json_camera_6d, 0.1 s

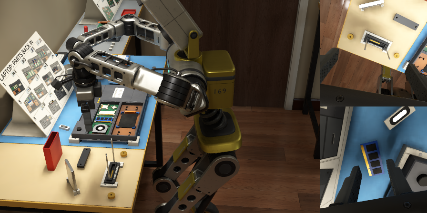R -350 -82 1990, 4 83 55, 91 -25 32, 42. L -218 30 1392, 3 83 55, -6 -55 83, 110. Base. Camera 1054, -3 -83 -55
{"right": {"position": [-0.350, -0.082, 1.990], "rotation": [-0.406, -0.492, 0.770, 0.913, -0.251, 0.321], "gripper": 0.042}, "left": {"position": [-0.218, 0.030, 1.392], "rotation": [-0.997, 0.063, -0.034, -0.062, -0.548, 0.834], "gripper": 0.110}, "base": [0.000, 0.000, 0.000]}

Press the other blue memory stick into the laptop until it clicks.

{"right": {"position": [-0.350, -0.070, 1.999], "rotation": [-0.413, -0.490, 0.768, 0.910, -0.253, 0.327], "gripper": 0.042}, "left": {"position": [-0.218, 0.030, 1.392], "rotation": [-0.997, 0.063, -0.034, -0.063, -0.548, 0.834], "gripper": 0.110}, "base": [0.000, 0.000, 0.000]}
